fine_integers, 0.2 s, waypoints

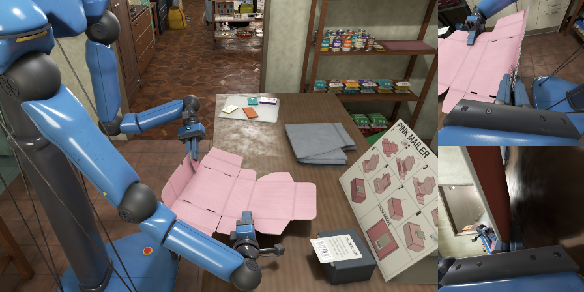R 554 -158 854, 5 99 -16, 15 -16 -97, 6. L 364 74 909, 8 -83 -55, -95 11 -30, 10. Base. Camera 504 -820 1571, -4 83 -56, 100 3 -2
55361,-15765,85416,-17293,-909,-1593,606,36358,7432,90893,14448,-19094,11049,1005,0,0,0

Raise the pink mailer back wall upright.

54493,-15187,87292,-17286,-4375,-4879,49,36134,7184,88728,14605,-20018,10921,25,-3,-35,0
